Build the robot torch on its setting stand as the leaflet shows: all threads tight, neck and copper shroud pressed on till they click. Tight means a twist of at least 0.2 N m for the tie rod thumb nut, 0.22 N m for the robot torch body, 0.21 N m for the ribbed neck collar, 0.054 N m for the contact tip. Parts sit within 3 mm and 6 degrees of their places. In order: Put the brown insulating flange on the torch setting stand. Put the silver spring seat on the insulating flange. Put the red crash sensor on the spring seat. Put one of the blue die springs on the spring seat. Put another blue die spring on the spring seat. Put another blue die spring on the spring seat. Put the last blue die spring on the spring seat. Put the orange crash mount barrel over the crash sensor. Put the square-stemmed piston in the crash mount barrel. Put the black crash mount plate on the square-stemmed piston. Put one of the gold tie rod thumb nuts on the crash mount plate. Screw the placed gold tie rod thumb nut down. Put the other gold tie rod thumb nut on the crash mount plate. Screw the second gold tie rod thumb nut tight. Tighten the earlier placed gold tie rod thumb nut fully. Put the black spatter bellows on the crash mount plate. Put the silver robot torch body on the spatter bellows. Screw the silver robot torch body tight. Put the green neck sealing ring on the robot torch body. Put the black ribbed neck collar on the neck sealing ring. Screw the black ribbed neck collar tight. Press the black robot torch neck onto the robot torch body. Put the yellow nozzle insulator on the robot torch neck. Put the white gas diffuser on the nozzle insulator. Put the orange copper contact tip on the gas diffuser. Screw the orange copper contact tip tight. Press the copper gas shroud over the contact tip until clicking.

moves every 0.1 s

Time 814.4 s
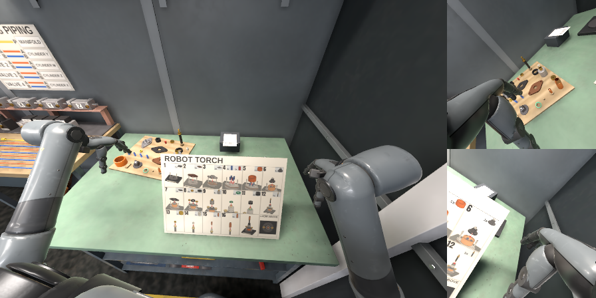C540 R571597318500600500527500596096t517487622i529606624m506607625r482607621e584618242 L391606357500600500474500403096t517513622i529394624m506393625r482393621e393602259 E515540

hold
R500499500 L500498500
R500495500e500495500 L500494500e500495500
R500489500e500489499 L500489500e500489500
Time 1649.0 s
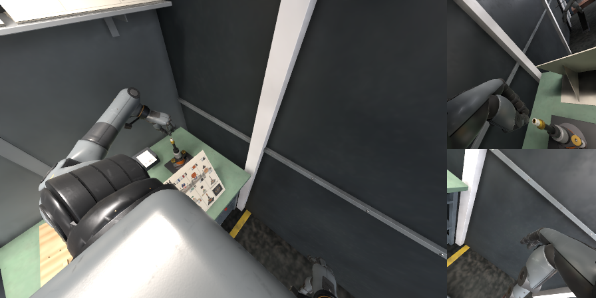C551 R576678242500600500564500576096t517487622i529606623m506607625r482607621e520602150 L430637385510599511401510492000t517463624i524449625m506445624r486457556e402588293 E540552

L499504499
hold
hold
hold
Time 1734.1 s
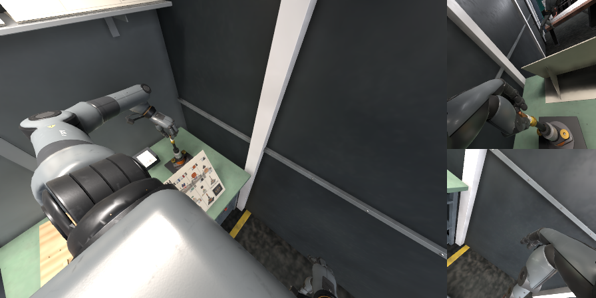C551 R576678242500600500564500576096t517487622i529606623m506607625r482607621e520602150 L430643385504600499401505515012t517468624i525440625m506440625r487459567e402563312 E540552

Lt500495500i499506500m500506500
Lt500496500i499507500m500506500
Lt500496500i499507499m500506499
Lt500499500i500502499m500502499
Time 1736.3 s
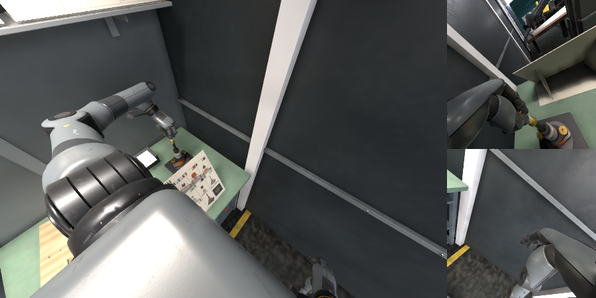C551 R576678242500600500564500576096t517487622i529606623m506607625r482607621e520602150 L430643385504600498408504539000t518463623i524448624m506446625r486457556e407567316 E540552

L500499500500506500500t499489496
L500499500500504500500
L500499499500502500500
hold
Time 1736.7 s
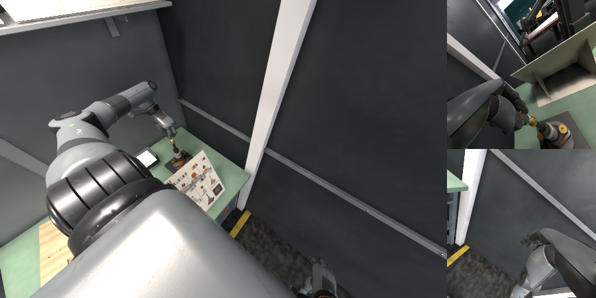C551 R576678242500600500564500576096t517487622i529606623m506607625r482607621e520602150 L430643385504600498411504545000t518462623i524448624m506446625r486457556e408568318 E540552

hold
hold
L500499500500505500500
L500499500500509500500
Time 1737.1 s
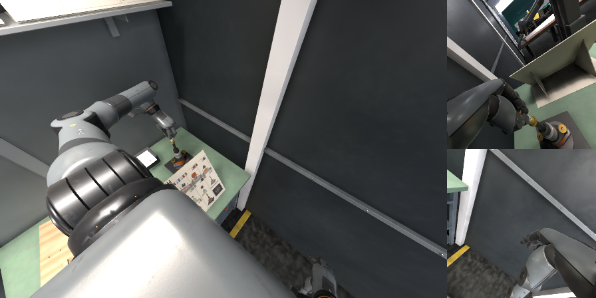C551 R576678242500600500564500576096t517487622i529606623m506607625r482607621e521602150 L430643385504600498413505549000t518462623i524448624m506446625r486457556e409568318 E540552

L500500500500510500500t498489496m500507496
L500499500500511501500
L500499500500510501500
L500499500500507500500
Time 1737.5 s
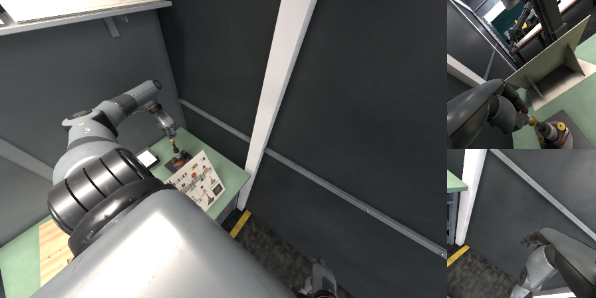C551 R576678242500600500564500576096t517487622i529606623m506607625r482607621e520602150 L429643385503600497421504561000t518462623i524447624m506446625r486457556e412570321 E540552

L500499499t497488496
Lt497486495i500506498m500508496
Lt497485494i500507497m500509495
Lt497484494
L500499500500501500500
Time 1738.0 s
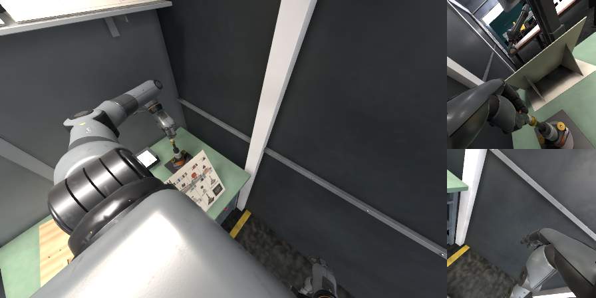C551 R576678242500600500564500576096t517487622i529606623m506607625r482607621e521602150 L429643385504600497422504562000t518462623i524448624m506446625r486457556e413570321 E540552

L500499500500505500500
L500499499500508500500
L500499500500510501500
L500499500500511501500
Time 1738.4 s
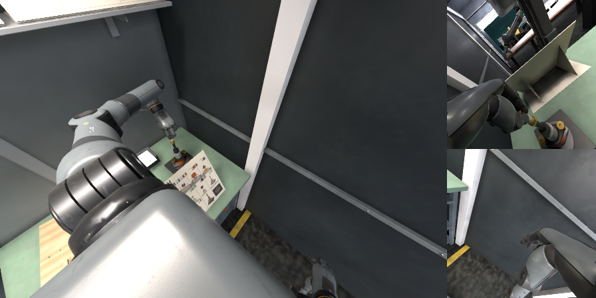C551 R576678242500600500564500576096t517487622i529606623m506607625r482607621e521602150 L429643385503600497429504570000t518461623i524447624m506446625r486457556e415571323 E540552

L500499500500510500500
L500499499500507500500t501484494i499509497
L500499499
hold
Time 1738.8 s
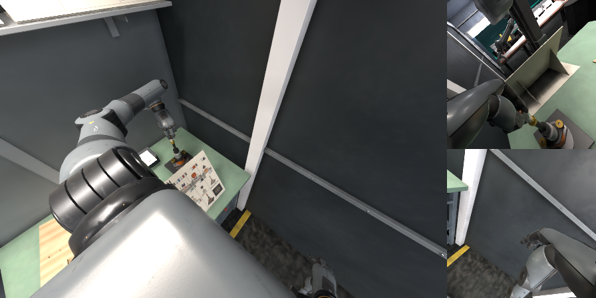C551 R576678242500600500564500576096t517487622i529606623m506607625r482607621e520602150 L429643385503600497437504577000t519461623i524447625m506446625r486457556e417571324 E540552

hold
Lt499490496i499507497m500506497
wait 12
Lt499491497i500505498m500504497r500500501
Lt498498499i500499499m500499499r500501505
Lt498506500i501492500m500492500r500502508
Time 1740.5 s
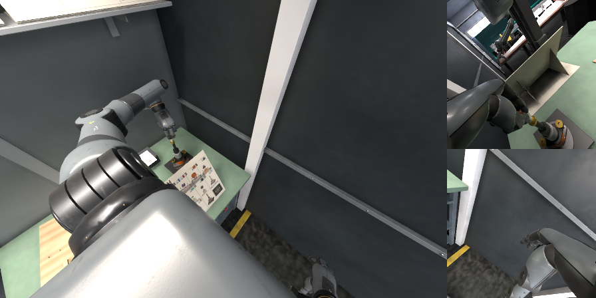C551 R576678242500600500564500576096t517487622i529606623m506607625r482607621e520602150 L429643385503600497436504577000t519461623i524446624m506446624r487458558e417571325 E540552

Lt497509501i501491500m500491500r500500507
Lt498509501i501491500m500492500r500501505
Lt499505500i500496500r500501503
Lt500501500m500499500r500501502
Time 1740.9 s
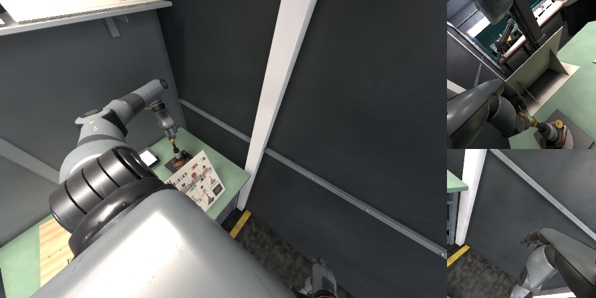C551 R576678242500600500564500576096t517487622i529606623m506607625r482607621e520602150 L429643385503600497436504577018t517471623i525436624m506436624r487460566e417571325 E540552

hold
hold
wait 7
L500500500500491500500
L500500499500482500500e487494491
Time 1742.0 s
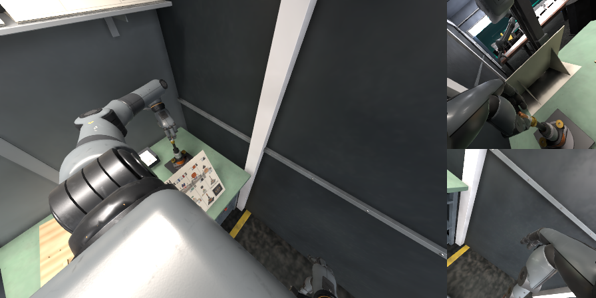C551 R576678242500600500564500576096t517487622i529606623m506607625r482607621e520602150 L429643385503600497432504574018t517470623i525436624m506436624r487460567e416571324 E540552

L500500498500476500500
L500499499500473500500
L500499499500474500500
L500499500500477499500
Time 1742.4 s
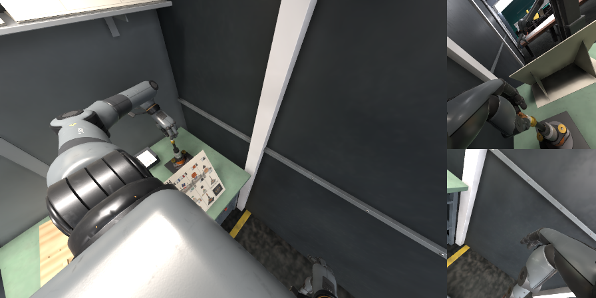C551 R576677242500600500564500576096t517487622i529606623m506607625r482607621e521602150 L430643385503600498410504543018t517470623i525436624m506436624r487460567e408567318 E540552

L500500500500481499500e487489488
L500500500500487500500
L500500500500494500500
hold
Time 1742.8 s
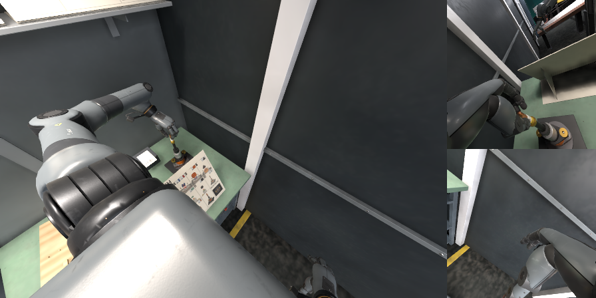C551 R576678242500600500564500576096t517487622i529606623m506607625r482607621e521602150 L430643385504600498403504524018t517470623i525436624m506436624r487460567e404564314 E540552

hold
L500500500501500500500
Lt500497500i500501500m500502500
L500499500500500500500t500495500i500504500m500504500
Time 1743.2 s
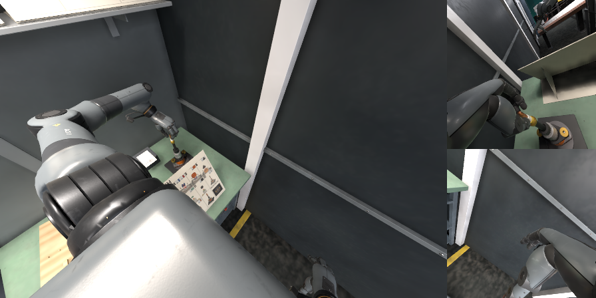C551 R576677242500600500564500576096t517487622i529606623m506607625r482607621e520602150 L430643385504600499403504524015t517469623i525437624m506437624r487460567e404564314 E540552

Lm500504500
Lt500496500i500504500m500504500
Lt500496500i500504500m500504500
Lt500496500i500504500m500504500
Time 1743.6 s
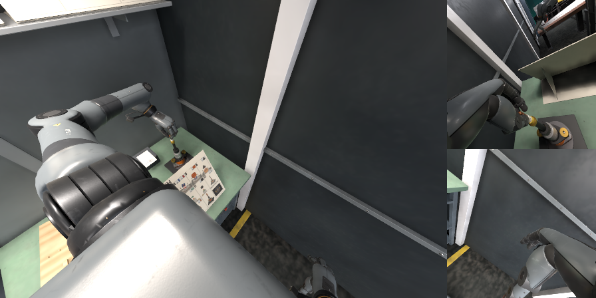C551 R576677242500600500564500576096t517487622i529606623m506607625r482607621e520602150 L430643385504600499403504524005t517464624i524442624m506442624r487460567e404564314 E540552

Lt500498500i500504500m500505500
L500500499t500501500i500504500m500499500
Li500504500
Lt500495499i500501500m500503499
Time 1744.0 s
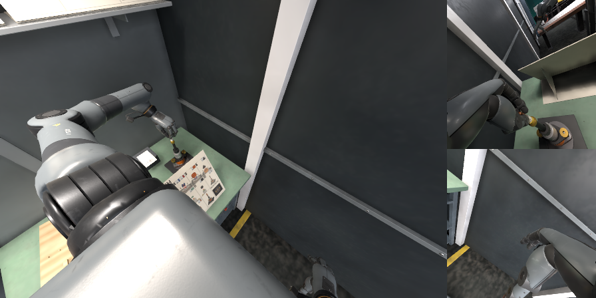C551 R576678242500600500564500576096t517487622i529606623m506607625r482607621e520602150 L430643385504600499403504524004t517465624i524446625m506442625r487460567e404564314 E540552

Lt501488496i500503498m500507497r500500498
Lt501484495i500505497m500509497r500500497
Lr500500497
Lt501488496r500500497
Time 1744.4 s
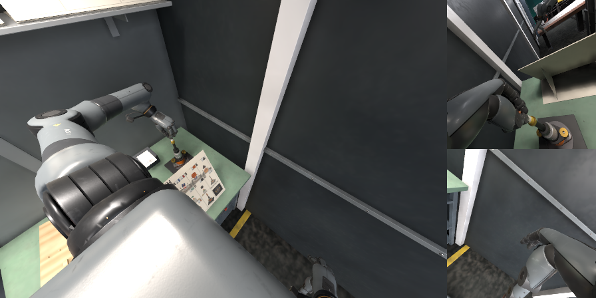C551 R576677242500600500564500576096t517487622i529606623m506607625r482607621e521602150 L430643385504600499403504524000t517461623i524447623m506443625r487460564e404564314 E540552

Lm500509496r500500497
Li500503499r500500497
hold
Lr500500497
L500500500500503500500
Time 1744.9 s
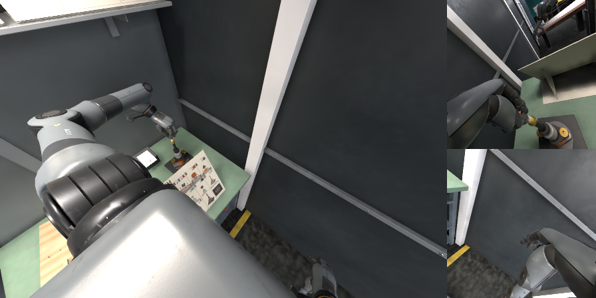C551 R576677242500600500564500576096t517487622i529606623m506607625r482607621e520602150 L430643385504600499403504524000t517461623i524447623m506443625r487460560e404564314 E540552

L500500500500507500500
L501500500500510500500r500499499
L501500500500512500500
L500500500500512500500
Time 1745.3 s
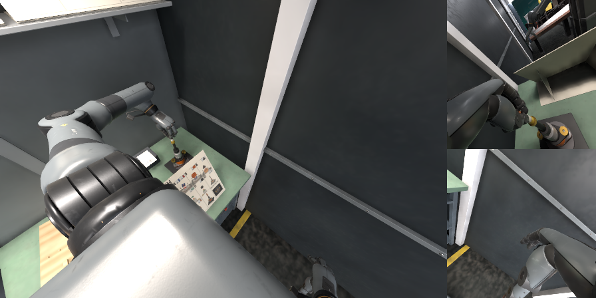C551 R576677242500600500564500576096t517487622i529606623m506607625r482607621e520602150 L430643385504600499407505537000t517461623i524447623m506444625r487459558e407566316 E540552

L500500500500511501500r500499499
L500500500500508501500
L500500500499505500500
L500500500500503500500
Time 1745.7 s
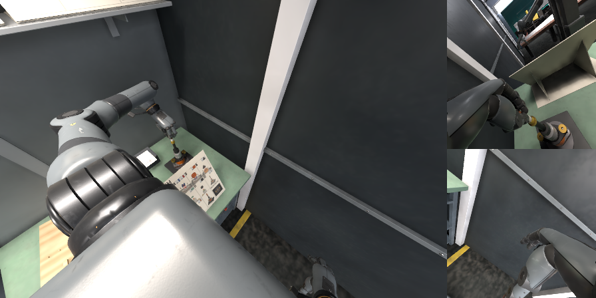C551 R576677242500600500564500576096t517487622i529606623m506607625r482607621e520602150 L429643385504600498413504549000t518461623i524447623m506444625r487458557e410568319 E540552

hold
hold
L500500499500502500500
L500500500499505500500
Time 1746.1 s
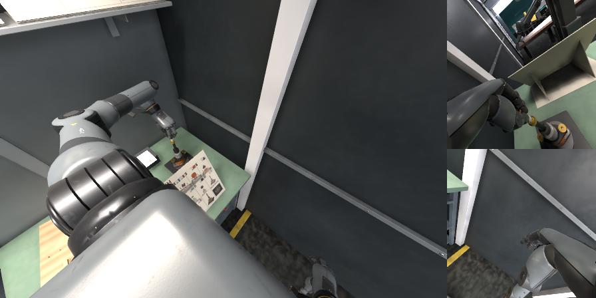C551 R576677242500600500564500576096t517487622i529606623m506607625r482607621e521602150 L430643385504600498414504551000t518461623i524447623m506445625r487458557e410568319 E540552

L500500500499506500500
L500500500500506500500t499488496i500503499m500508496r500499500
L500500500500505500500
L500500500500504500500
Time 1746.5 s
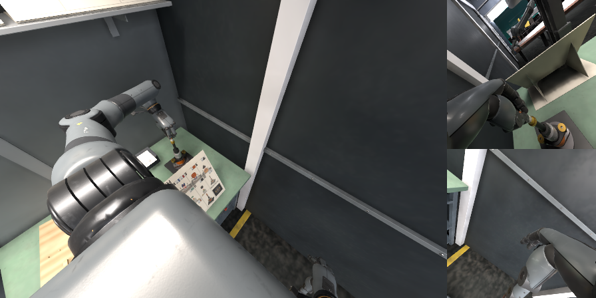C551 R576678242500600500564500576096t517487622i529606623m506607625r482607621e520602150 L429643385504600497419505558000t518461623i524447624m506445625r486457557e412569321 E540552

hold
hold
Lt497489496
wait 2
Lt497487495i500504498m500509495
Lt498485494i500505498m500510495
Lt498483493i500506498m500511494
hold
Lt497486495i500504499m500510495
L500501499500502501500t497489496i500503499m500508496
